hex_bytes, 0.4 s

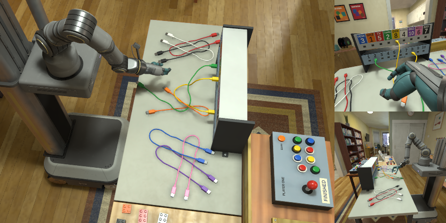R -5 1147 917, 47 61 64, 81 -1 -58, 17, tips 12 19 105, 13 60 106, 6 37 62. Base. Camera 1262, 0 86 52, 100 0 0

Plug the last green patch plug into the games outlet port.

6F47A3773C0580B4F3CA2800800800800800800800800800800800800
